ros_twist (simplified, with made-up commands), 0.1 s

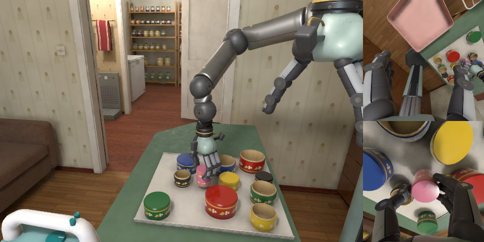R 391 -482 79, 0 2 -100, -1 100 2, 50, tips 0 -31 144, 23 28 146, 0 37 147, -23 28 145. L 555 -86 440, 0 0 -100, 0 -100 0, 126, tips 0 76 145, 23 -74 147, 0 -74 147, -23 -74 147. Base. Camera 932 54 564, -59 -73 -36, -78 63 0

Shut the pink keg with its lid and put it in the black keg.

right_twist: {linear: {x: 0.033, y: -0.049, z: 0.137}, angular: {x: 0.00, y: 0.00, z: 0.00}}
right_gripper: {position: 0.035}
right_thumb: {thumb_x: 0.000, thumb_y: 0.000, thumb_z: 0.000}
right_index: {index_x: 0.000, index_y: 0.000, index_z: 0.000}
right_middle: {middle_x: 0.000, middle_y: 0.000, middle_z: 0.000}
right_ring: {ring_x: 0.000, ring_y: 0.000, ring_z: 0.000}
left_twist: {linear: {x: -0.007, y: 0.005, z: 0.004}, angular: {x: 0.00, y: 0.00, z: 0.00}}
left_gripper: {position: 0.126}
left_thumb: {thumb_x: 0.000, thumb_y: 0.000, thumb_z: 0.000}
left_index: {index_x: 0.000, index_y: 0.000, index_z: 0.000}
left_middle: {middle_x: 0.000, middle_y: 0.000, middle_z: 0.000}
left_ring: {ring_x: 0.000, ring_y: 0.000, ring_z: 0.000}
cmd_vel: {linear: {x: 0.000, y: 0.000}, angular: {z: 0.00}}
